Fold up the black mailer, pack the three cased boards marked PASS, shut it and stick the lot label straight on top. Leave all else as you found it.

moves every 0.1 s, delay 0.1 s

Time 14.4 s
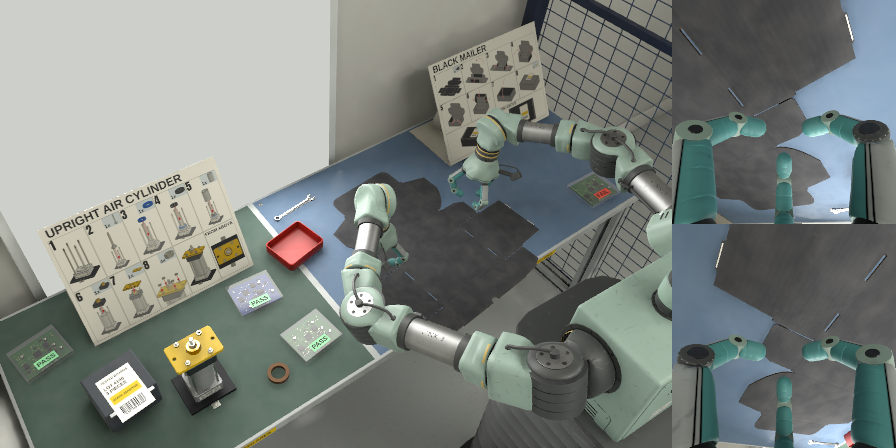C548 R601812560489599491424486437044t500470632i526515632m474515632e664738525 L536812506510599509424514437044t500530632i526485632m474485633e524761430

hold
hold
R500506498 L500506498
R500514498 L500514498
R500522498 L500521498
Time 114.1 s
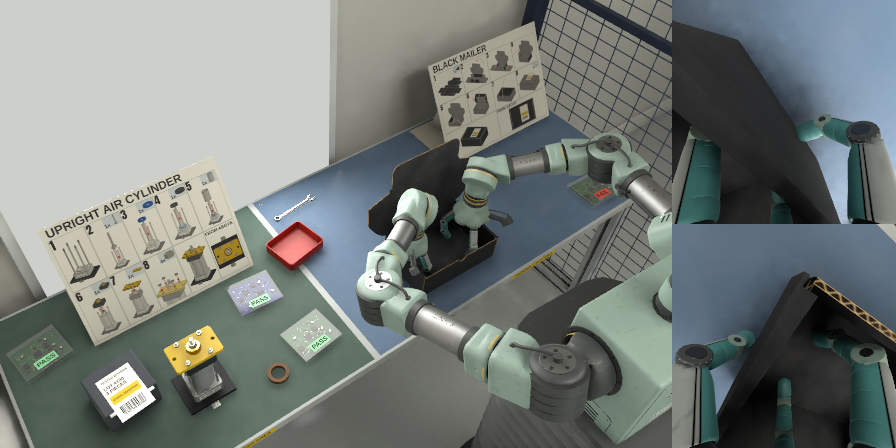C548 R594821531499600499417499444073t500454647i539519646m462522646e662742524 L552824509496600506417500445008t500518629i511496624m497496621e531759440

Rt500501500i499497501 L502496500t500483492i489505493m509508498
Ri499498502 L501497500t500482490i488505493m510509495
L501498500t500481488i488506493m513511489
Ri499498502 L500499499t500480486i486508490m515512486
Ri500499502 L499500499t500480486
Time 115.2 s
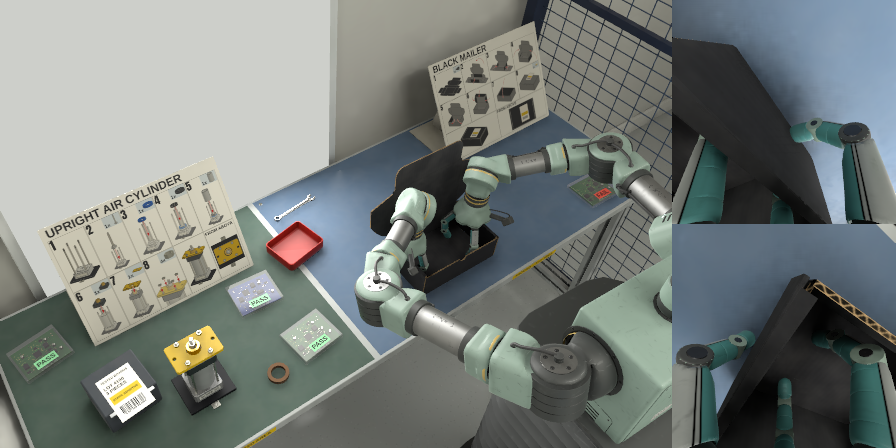C548 R594821531499600499418498443074t500455647i539521647m461524647e662742524 L551823509496600506416500445006t500515633i510494627m498494626e530758439

Lm516514480
Ri500501502m498502501
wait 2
R502493500502501498500 L499500498t500488492i490507492m512510487
R502475501502503498500t500497500i503503501m495503500 L500498497t500497498i497502498m503503497
R502458501i505504501m495503500 L501497497t500501500i501500500m499500500
R500444500i504502499m498500499 L503495496t500502499i502499500m498499500
R501441498i501501499m500498499 Lt500503499i503498500m497498500
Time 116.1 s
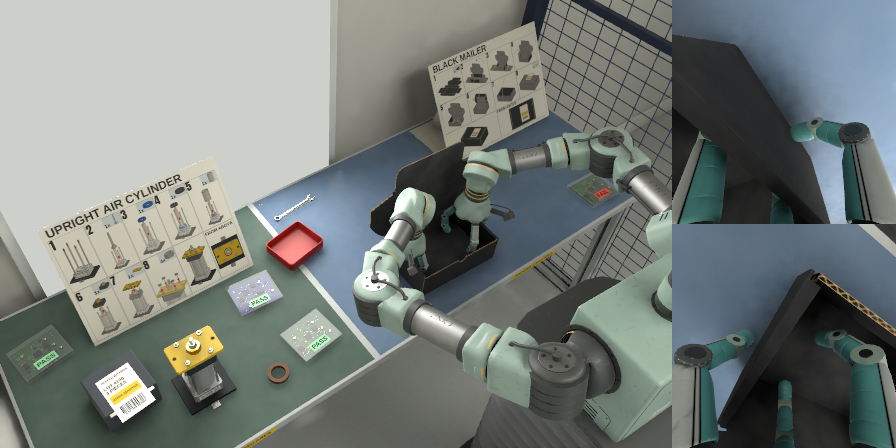C548 R594810532500600501416501445081t500452647i542525647m457526647e663735524 L551822508496600505416500445009t500517633i511493627m497493627e529758439

R505443498t500495500i504502499m497500500 L503494497t500500499i500499500m499500500
R524454500t500486500i511506499m490505500 L502488498t500506500i506497501m491496502
R547467503t500479500i518510500m483510500 L501481499t500513500i515492506m482492504
R567478505t500482500i517510500m484510500 L501474499t500517503i519490512m477490509
R577482505t500488500 L502471498t500513504i514492508m481492508
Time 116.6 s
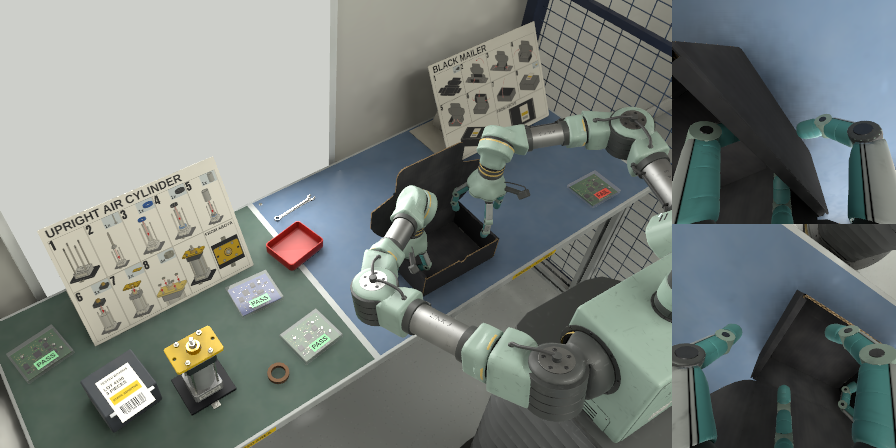C548 R608795533500600502416501445122t500431647i560535647m441534647e674724526 L551817508496600506416500445044t500532634i527484636m478485633e528755439

R580484505 L502470497t500506504m488496506
R576484504 L501470496t500501501m494498503
R555489502 L501471496t500505507i507496508m491496509
R532493500 L502472495t500507508
R512497499 L503472494
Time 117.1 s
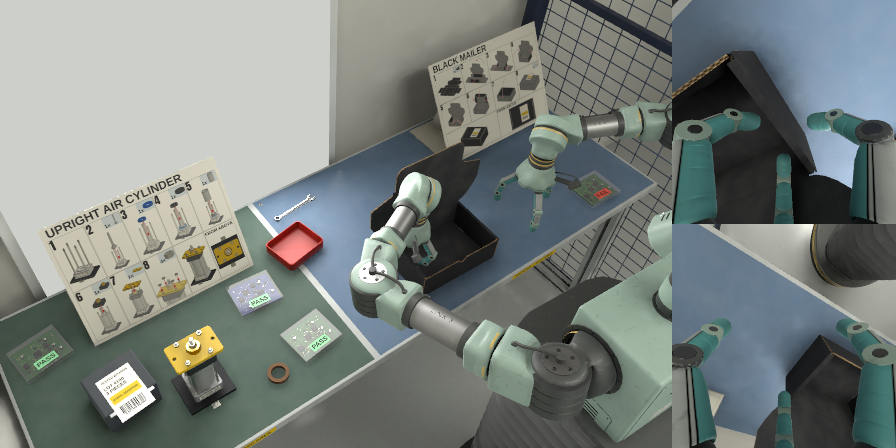C548 R630791534500600501416500445128t500427647i562536647m438536647e700721527 L552807507496600506416500445066t500540643i536479643m464479643e527748438

L502472491t500500499i500500501m500500501
L497470475500498499500t500507502i506497502m494496502
L491469458499497499500t500515502i513492502m487492502
L481470445499496499500t500524503i520489502m480488502
L473473441498496499500t500525501i522487500m478488500
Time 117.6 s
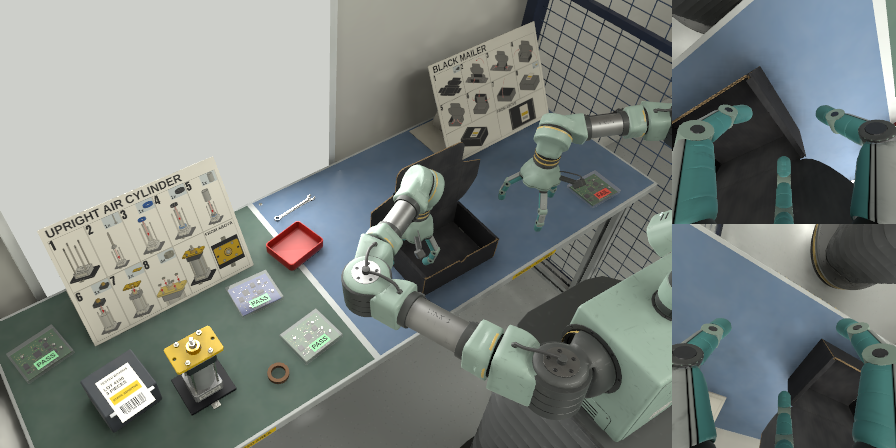C548 R631791534500600501416501445128t500427647i562536647m438536647e700721527 L550796497496600505418500443096t500556647i548472647m451472647e521742431

L460481446498496499500
L449488453498495498500t500510499
L441496460498495498500
L437501462498496498500m499499500
L435507463498496499500t500500501
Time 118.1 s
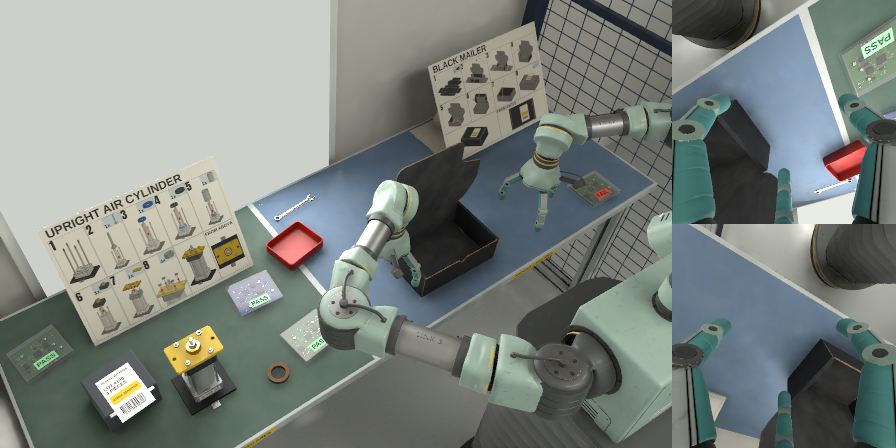C548 R631790534500600501416501445128t500427647i562536647m438536647e700721527 L532792479498600503421501438132t500575646i564463647m436463646e511739410

L435512463498497499500t500499500
L436516463498497500500t500499500
L436518463498497500500
L437519463499497500500
L440518465499496500500
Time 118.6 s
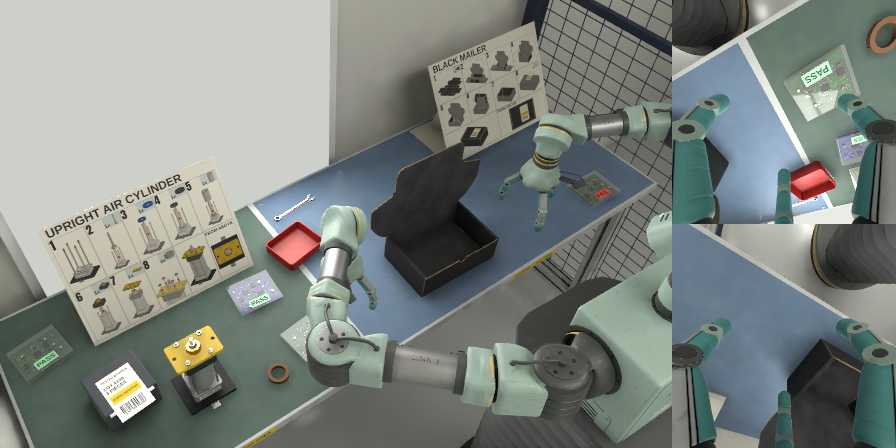C548 R631790534500600501416501445128t500427647i562536647m438536647e700721527 L506798465500600501424500435132t500574646i564463647m436463646e507740394

L456513474
hold
hold
L498499498
hold
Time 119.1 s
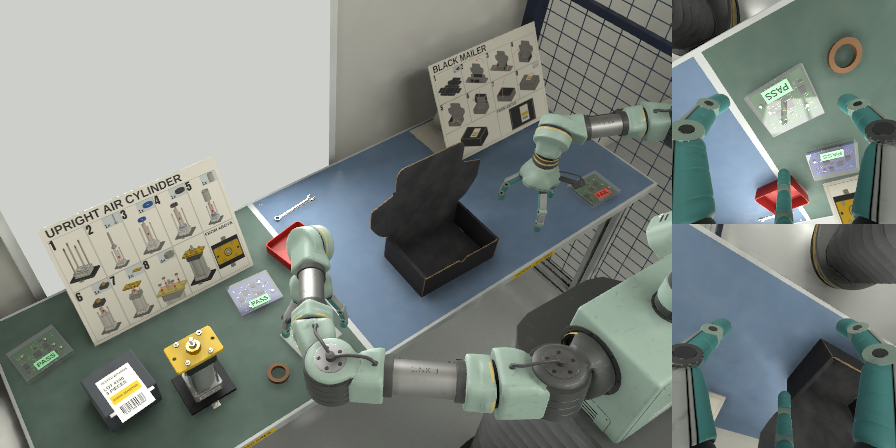C548 R631790534500600501416501445128t500427647i562536647m438536647e700721527 L495801459500600500425500433132t500574646i564463647m436463647e507741389

L501498499500500500500
hold
L501501499
L501515499500498500500
L500531499500497500500
L500541499500497500500
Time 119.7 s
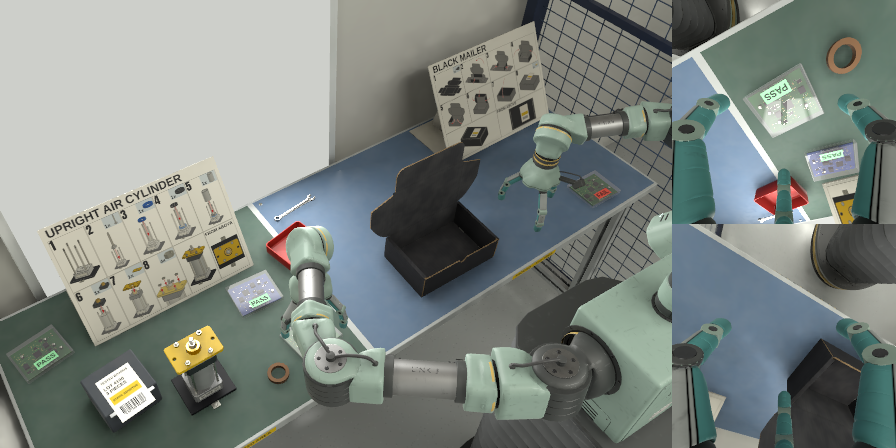C548 R631790534500600501416501445128t500427647i562536647m438536647e700721527 L495805459500600500426500432132t500574646i564463647m436463647e507743389

L500542499
L500538499
L501533499500499500500
L501523499
hold
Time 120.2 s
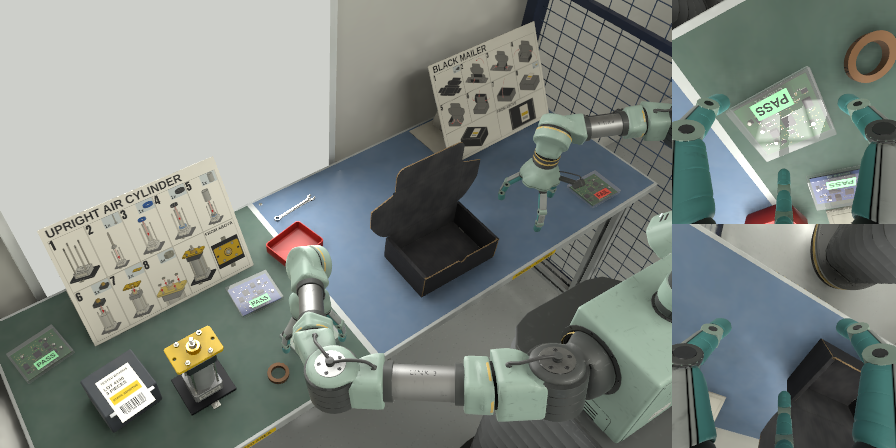C548 R631790534500600501416501445128t500427647i562536647m438536647e700721527 L494819459500600500428500431132t500574646i564463647m436463647e508750390

hold
Lt500496500i497502500m504502500
Lt500488500i490506500m511506500
Li490506500
Lt500492500i490506500m510506500
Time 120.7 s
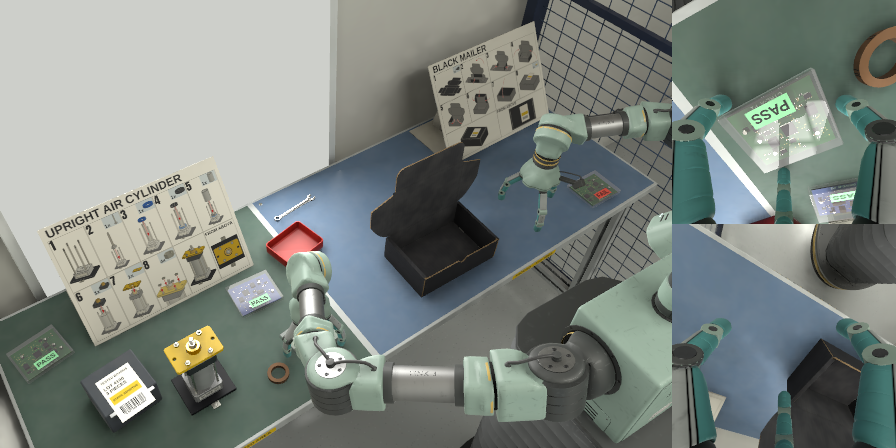C548 R631790534500600501416501445128t500427647i562536647m438536647e700721527 L494821459500600500428500431113t500564647i556467647m444467647e508751390

Lt500499500i500501500m501501500
Lt500502501i493504501m507504501
Lt500496502i486507501m514508501
Lt500490502i480510501m520511501
Lt500489501i482508500m519509500
hold
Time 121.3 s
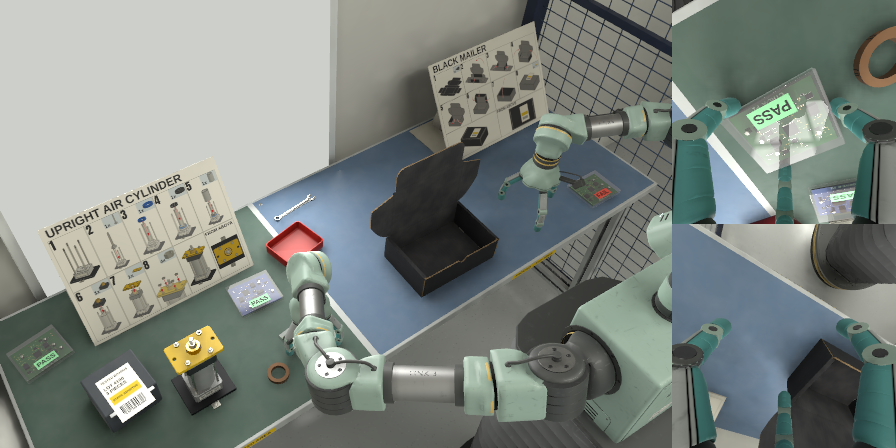C548 R631790534500600501416501445128t500427647i562536647m438536647e700721527 L494821459500600500428500431109t500564648i554470647m446470647e508751390

hold
Li482508500
L502499500
L503498499
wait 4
L501481500
L502464500
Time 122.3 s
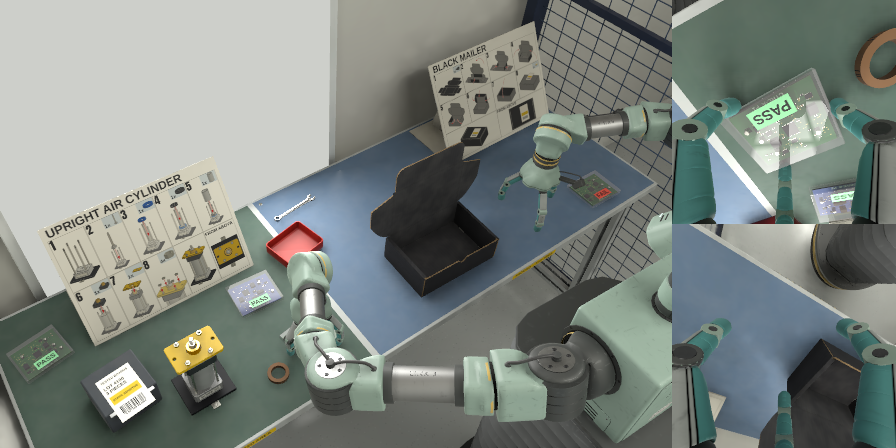C548 R631790534500600501416501445128t500427647i562536647m438536647e700721527 L495821459500600500428500431109t500564648i554470647m446470647e508751390

L509450504
L520448508500501500500
L539455516500503500500
L555463524500504500500
L567470529500505500500
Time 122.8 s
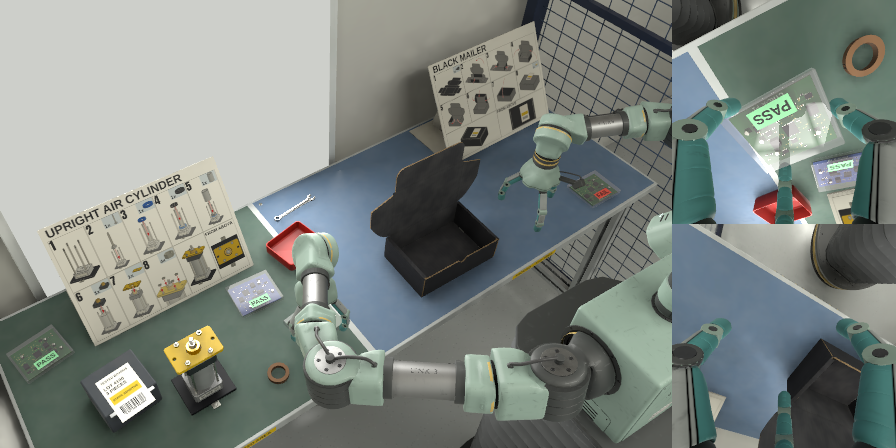C548 R631790534500600501416501445128t500427647i562536647m438536647e700721527 L501805462500600500427500432109t500564648i554470647m446470647e507743392

L572474531500505500500
L573475531500505500500
L573476531500505500500
L572477533500505500500
L570480536500504499500
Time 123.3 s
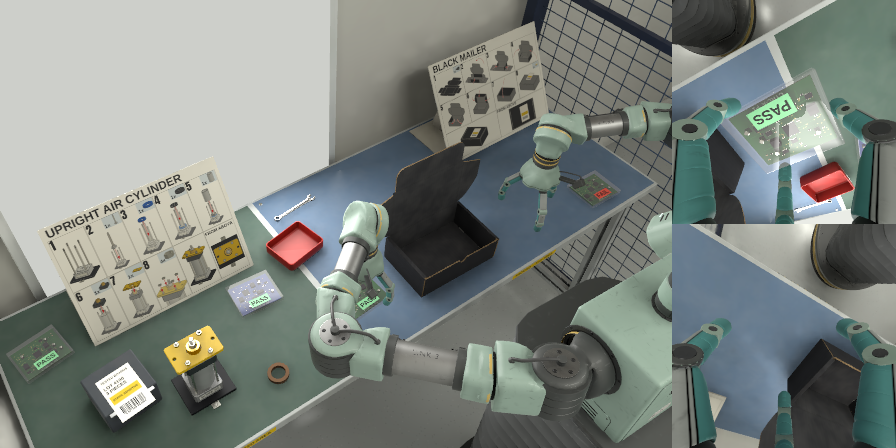C548 R631790534500600501416501445128t500427647i562536647m438536647e700721527 L528795474500600500423500437109t500564648i554470647m446470647e510741408

L566488542500504499500
L562495548500504499500
L559502553500504500500
L558505556500504500500
L557506557
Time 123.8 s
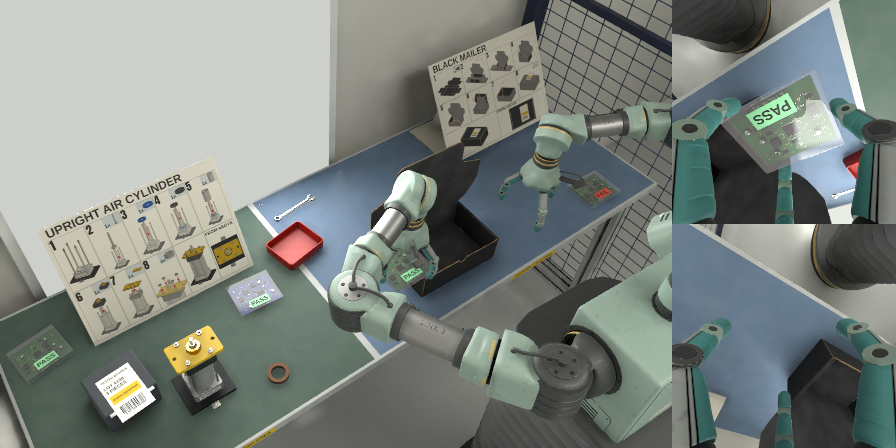C548 R631790534500600501416501445128t500427647i562536647m438536647e700721527 L552792491500600499419500441109t500564648i554470647m446470647e521740432

L557506557501504500500
L557507557
L554507554501504500500
L540505539
L523502522
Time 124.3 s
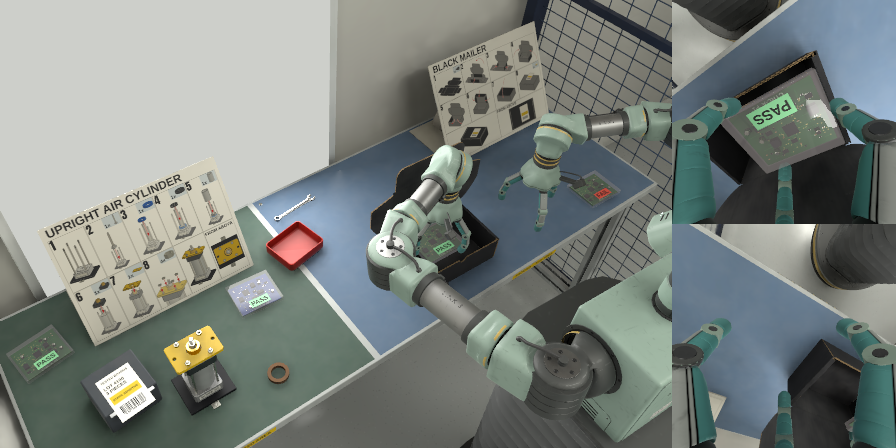C548 R631791534500600501416501445128t500427647i562536647m438536647e700720527 L576796515500600499416500445109t500564648i554470647m446470647e541741454

hold
hold
hold
hold
hold
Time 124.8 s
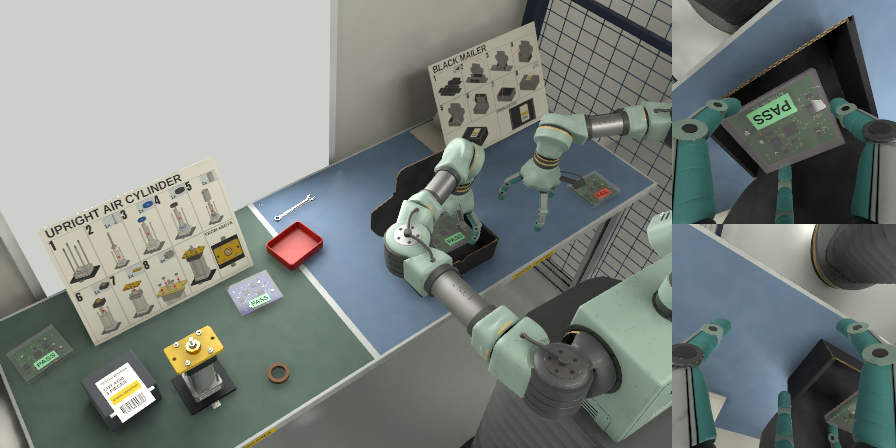C548 R631790534500600501416501445128t500427647i562536647m438536647e700720527 L578796517500600500416500446109t500564648i554470647m446470647e544741455

hold
hold
L499498498
hold
hold
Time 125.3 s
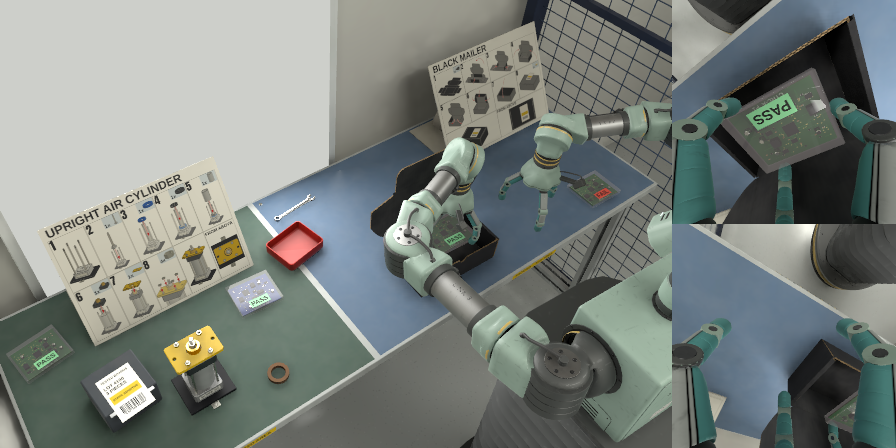C548 R631791534500600501416501445128t500427647i562536647m438536647e700721527 L578796517500600500416500446109t500564648i554470647m446470647e544741455

hold
L497522502
L494545505
L494561505500501500500
L496560502
L499548500
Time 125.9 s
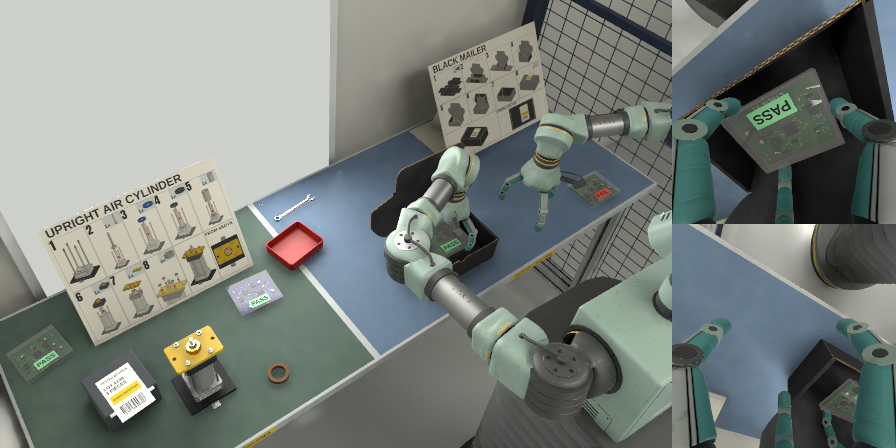C548 R631791534500600501416501445128t500427647i562536647m438536647e700721527 L576811519500600499416500446109t500564648i554470647m446470647e545751455

L500536498
L501521498
L500510498t500493501i486506501m514506501
Lt500498500i495502500m505502500
Lt500501500i501500500m499500500
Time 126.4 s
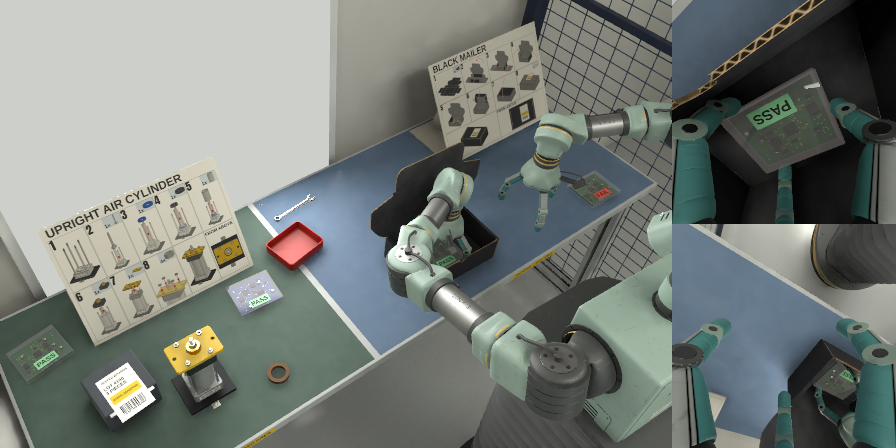C548 R631790534500600501416501445128t500427647i562536647m438536647e700720527 L576820519500600500416500446111t500565647i556470647m445470647e547757455

Lt500502500i502499500m498499500
Lt500503500i502498500m497498500
Lt500504500i503498500m497498500
Lt500504500i504497500m496497500
Lt500502499i503497500m497497500
hold
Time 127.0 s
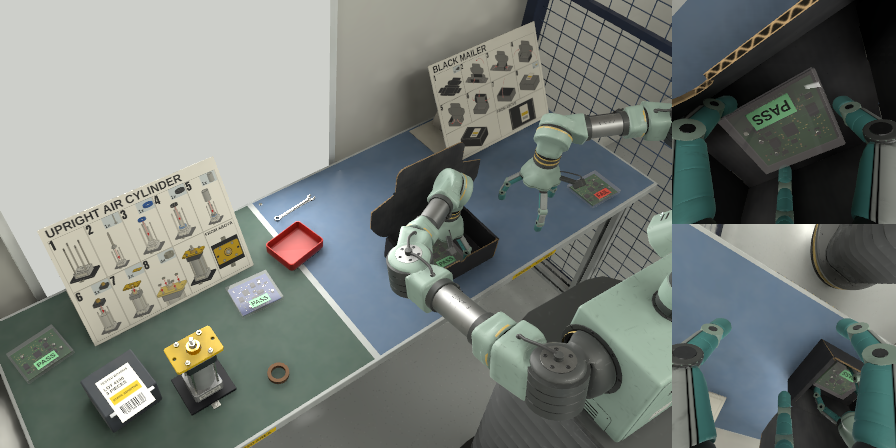C548 R631791534500600501416501445128t500427647i562536647m438536647e700721527 L576821519500600500416500446122t500570647i560467647m440467647e547757455

Lm499498500
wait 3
R503479484500501500500t500502500m499500500 L500482498
R507459468t500506501i495497501m504497501 L500464498
R510441454500502500500t500501500i499499500m500499500 L500442497
R511434448500502500500t500505500i495497501m505497501 L499430492t500501500i501499500m499499500
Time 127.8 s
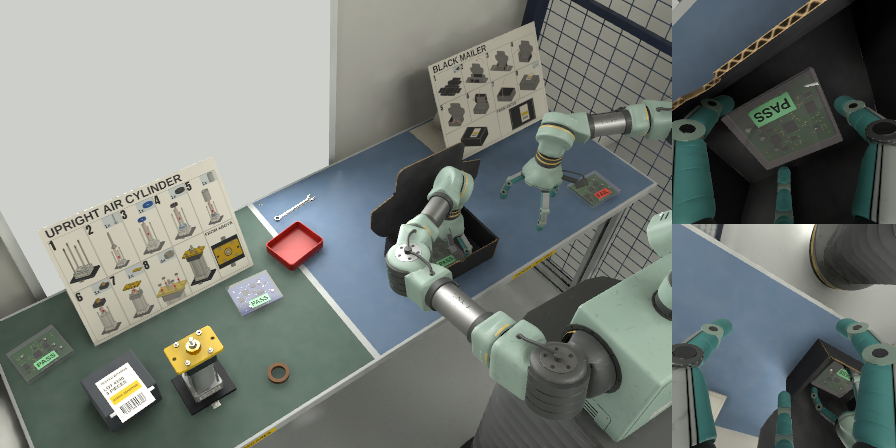C548 R632782528500600501416501446122t500431647i560535647m440535648e703716526 L576813519500600500416500446123t500570647i560466647m439465647e545752455

R511433447500503500500t500498499i502501499m499501499e507460487 L497428479
R511433447 L493432464t500501500
R511433447499503499500 L490439450
R510436449 L488442440499501500500
R508452462 L487445435
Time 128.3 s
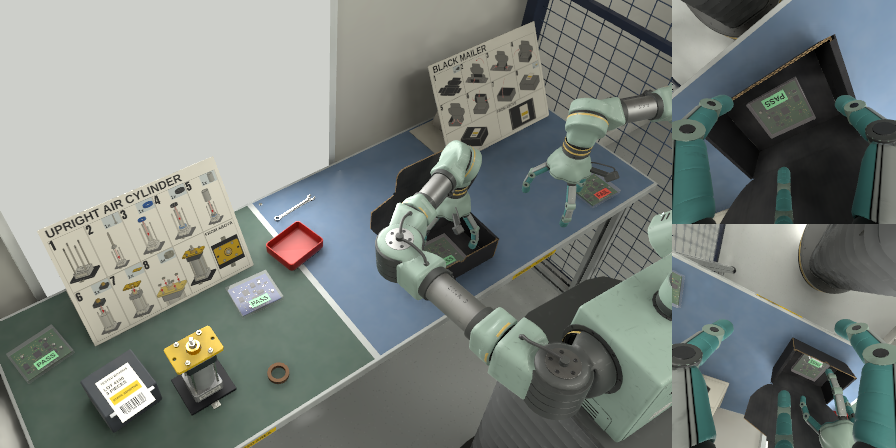C548 R636759510500600501414500449125t500429646i561535647m439535647e705700520 L574790509500600501416500446126t500571647i561465647m438464647e535736448

R505472477 L487446433499502500500
L488446434
L488447434
R500498499500500500500 L488446434499501500500
L488446433499501500500
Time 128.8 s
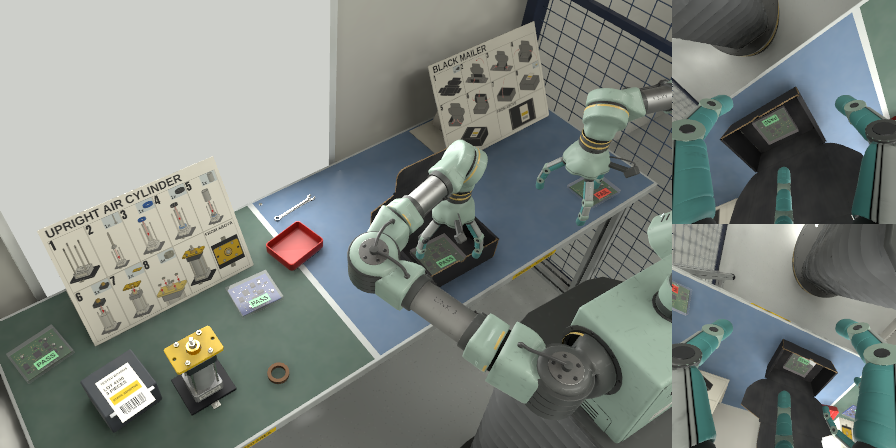C548 R638750503501600501414501449125t500429646i562536647m439535647e706696518 L569767482500600501415500448126t500571647i561465647m438464647e522724432

L488446433
L488449436499501500500
L492462453499501500500
L495477472
hold
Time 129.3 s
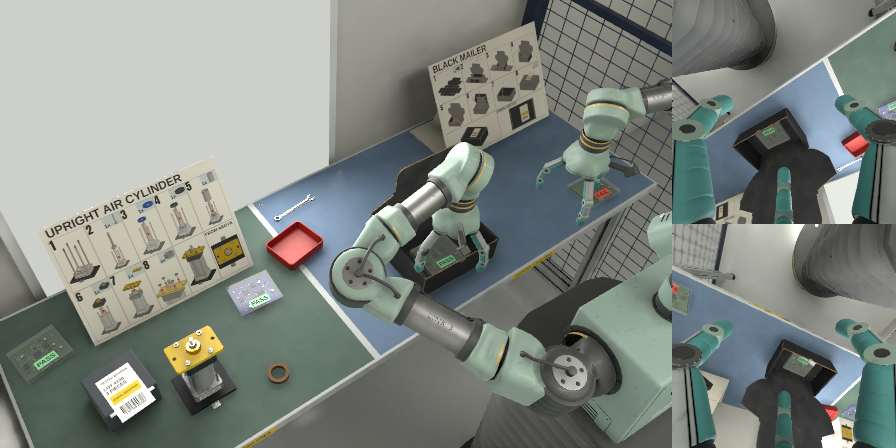C548 R638750502500600501414501449125t500429646i562536647m439535647e706696518 L564750461500600501414500449126t500571647i561465647m438464647e516714416

hold
hold
L501499499
hold
hold
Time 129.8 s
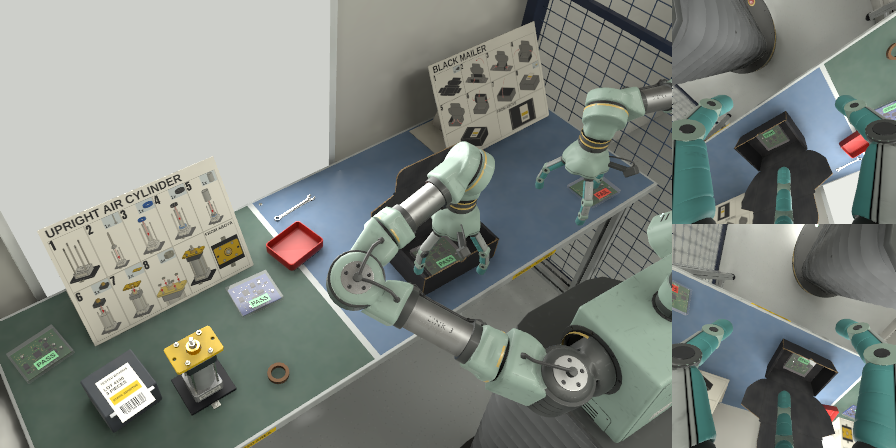C548 R638750503501600501414501449125t500429646i562536647m439535647e705696518 L564750460500600500414500449126t500571647i561465647m438464647e516713415

L502499499
R501498498
hold
hold
hold
hold
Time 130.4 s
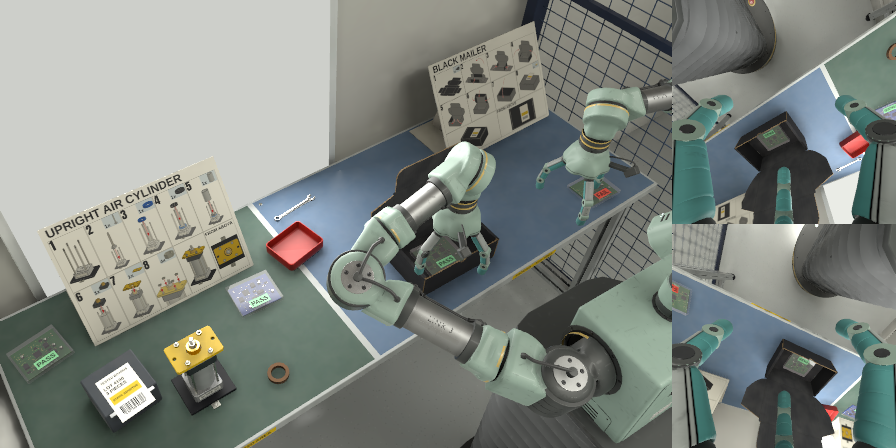C548 R638750502500600501414501449125t500429646i562536647m439535647e705696518 L565750460500600500414500449126t500571647i561465647m438464647e516713416

B500502500
B500506498
B501513496
B501521494
R497499497 B501529493
B502535491
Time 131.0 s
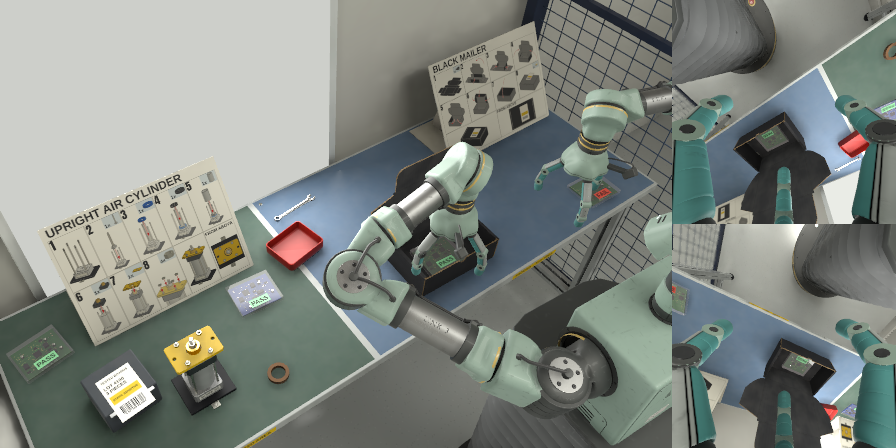C548 R635750500500600501413500450125t500429646i562536647m439535647e700696514 L561750459499600499413499450126t500571647i561465647m438464647e509713414

B502542489
B503548487
B503554485
B504558484
B503563483
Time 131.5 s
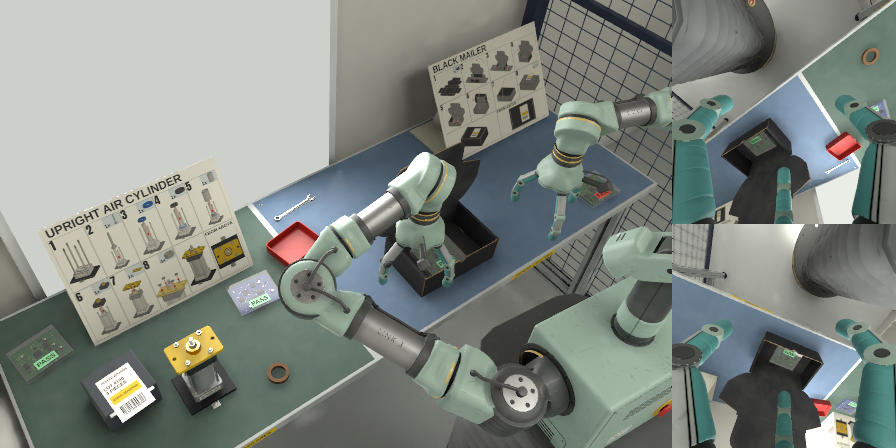C548 R615750489500600501411501455125t500429646i562536647m439535647e683696500 L540750451500600500411499455126t500571647i561465647m438464647e488713409

B504566482
B504570481
B504572481
B504574480
B504574480
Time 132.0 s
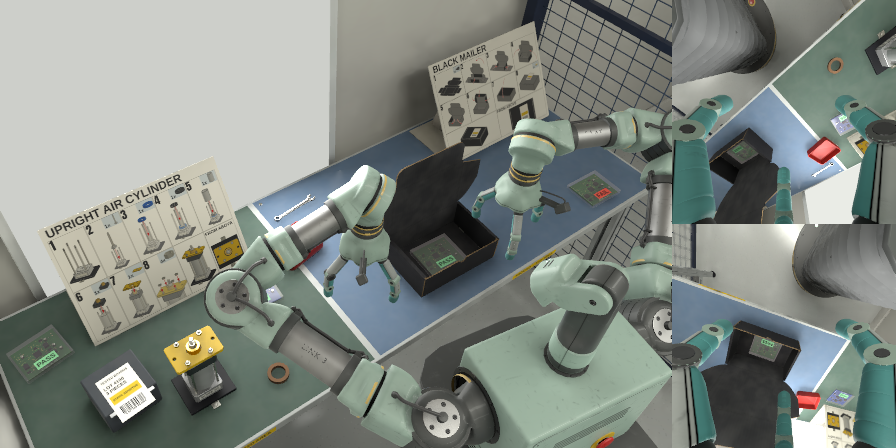C548 R589750475501600501408501461125t500429646i562536647m439535647e658696482 L511750442500600500408500461126t500571647i561465647m438464647e457713404

B505575480
B505574480
B505573480
B504570481
B504567482
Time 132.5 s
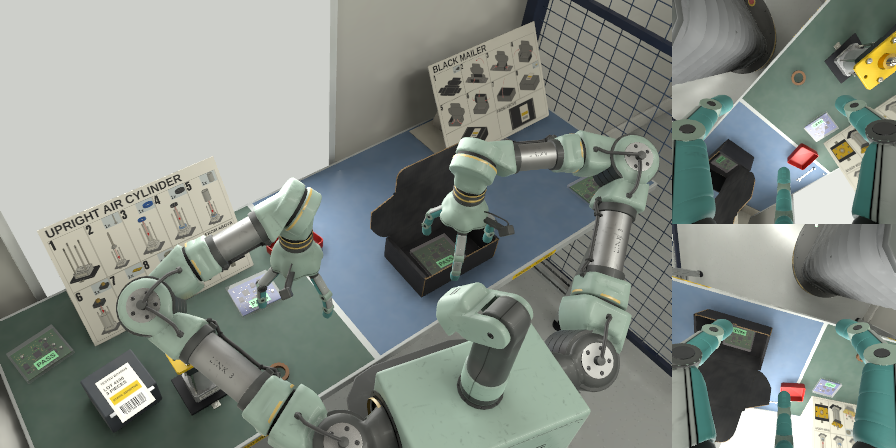C548 R564750463501600501406501467125t500429646i562536647m439535647e631696464 L484750436500600500406500466126t500571647i561465647m438464647e425713401

B503563483
B503559484
B503555485
B503549487
B502543488
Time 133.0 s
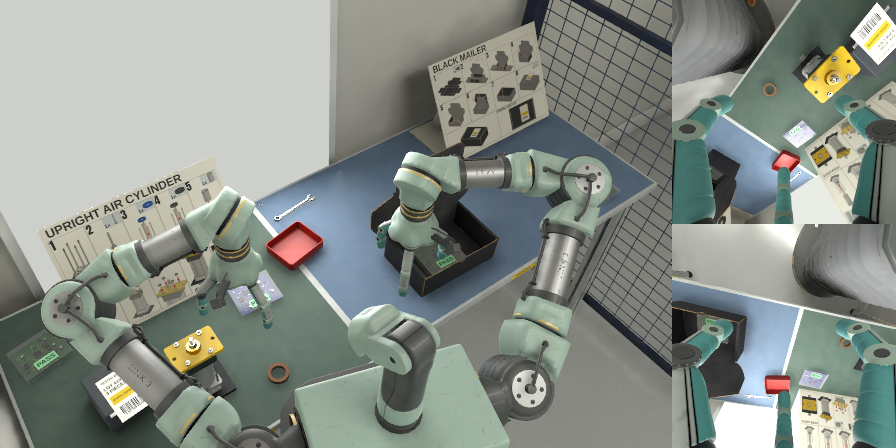C548 R538750453501600501404501473125t500429646i562536647m439535647e608696452 L457750431500600500404500472126t500571647i561465647m438464647e399713400

B502536490
B502530492
B501522494
B500515496
B500508498
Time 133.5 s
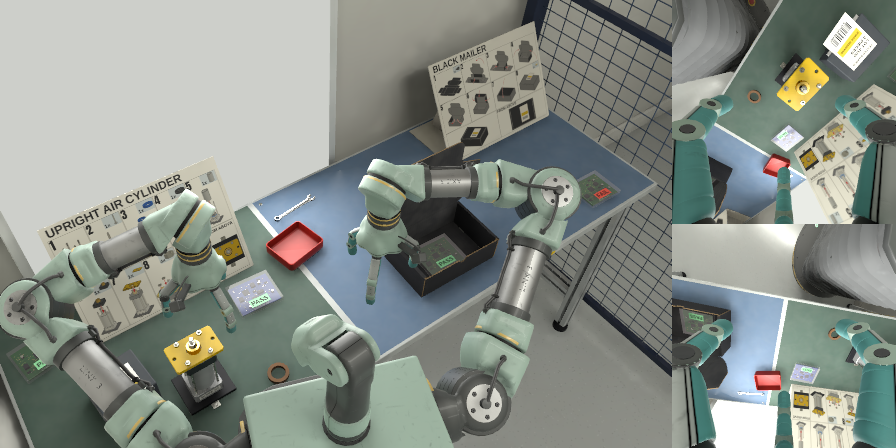C548 R528750450501600501403501475125t500429646i562536647m439535647e597696446 L446750430500600500403500475126t500571647i561465647m438464647e387713401

hold
hold
hold
hold
hold
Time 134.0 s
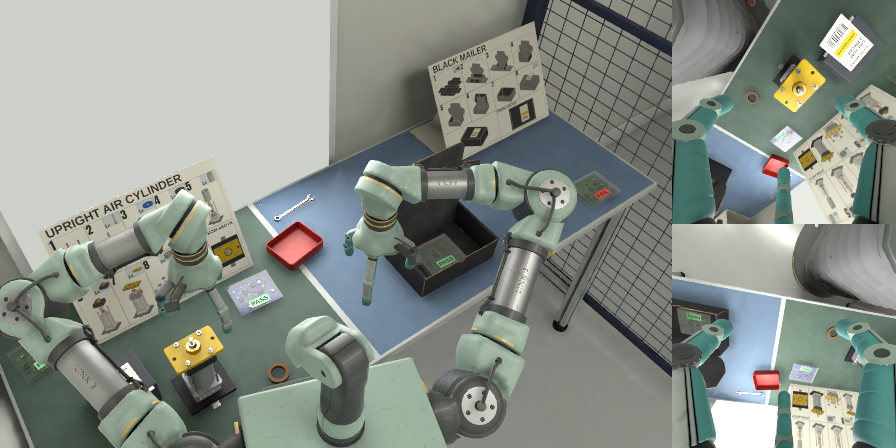C548 R527750450501600501403501475125t500429646i562536647m439535647e596696446 L445750430500600500403500475126t500571647i561465647m438464647e386713401

R481513509500498500500 L486501510500497500500
R462527520500496500500 L472502521500494500500
R446540530500494500500 L452504526500492500500
R438546534500493500500 L435507523500491500500
R436547534500492500500 L425508517501491500500
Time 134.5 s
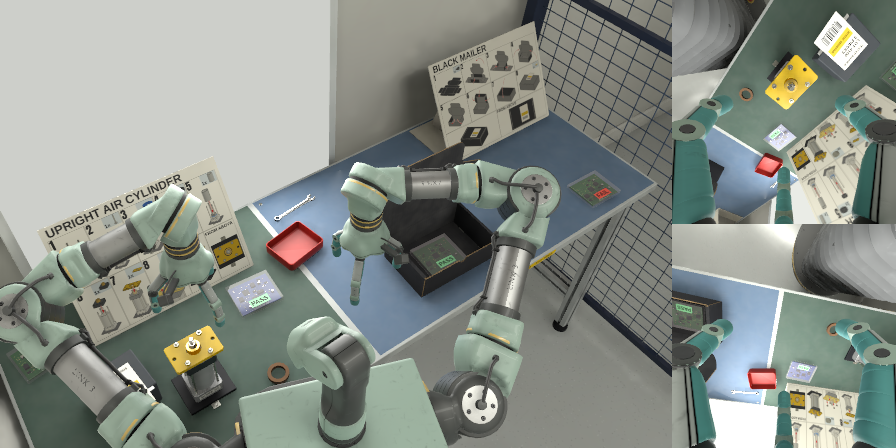C548 R514759458501600500404501471125t500429646i562536647m439535647e584701454 L434751437500600499405500469126t500571647i561465647m438464647e382714395

R436547533500492501500 L421507512501491500500
R437547533501492501500 L420507511501491500500
R438547534501492501500 L420507511500490501500
R438547535501492501500 L420507512500490501500
R438547536501492501500 L420507513500490501500
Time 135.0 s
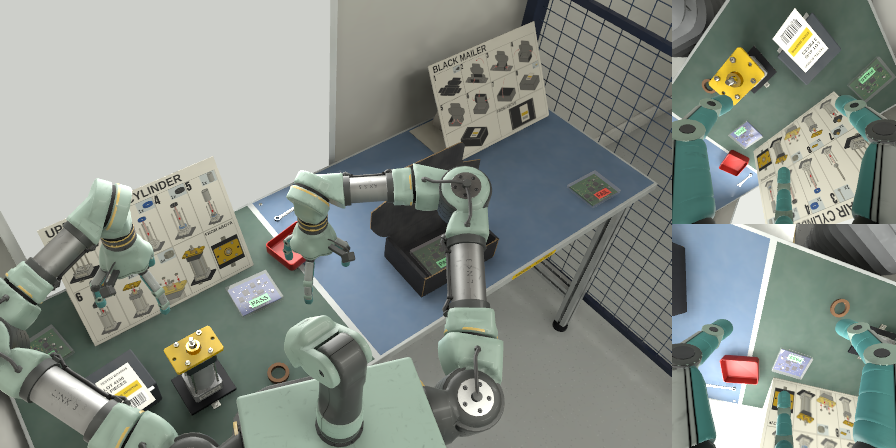C548 R492776469501600500408501462125t500429646i562536647m439535647e558712461 L406754441501600500409500458126t500571647i561465647m438464647e374716381

R438547536501493501500 L421508512501491501500
R439546535501493501500 L422508512501491501500
R442544533501493501500 L426507511501491501500
R446541530501493501500 L430505510500492501500
R457532524501494501500 L432505510500492501500
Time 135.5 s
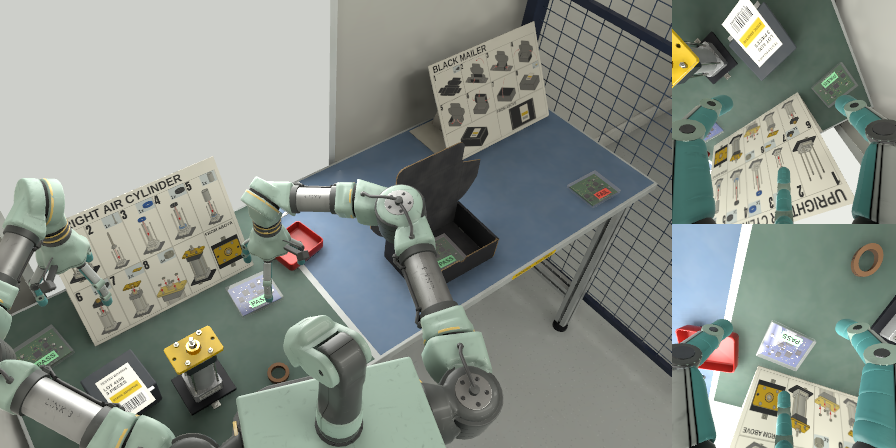C548 R468794483501600499412500453125t500429646i562536647m439535647e531726459 L376758447501600500415501447126t500571647i561465647m438464647e372716378

R473520515 L430505511500492501500
R488508507 L431509511501491501500
L436514509501491501500
L447522505501492502500
L464540500500493502500
